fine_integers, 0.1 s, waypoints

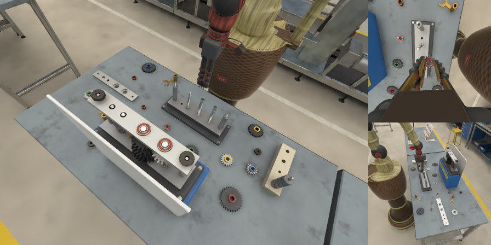R 383 -15 219, 0 -2 -100, -99 -11 0, 25. Base. Camera 839 164 675, -46 -24 -86, -58 81 8
38334,-1483,21926,23326,-20881,230,2544,0,0,0

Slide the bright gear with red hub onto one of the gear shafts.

38345,3485,22096,23290,-21118,9,0,61,-7,-5
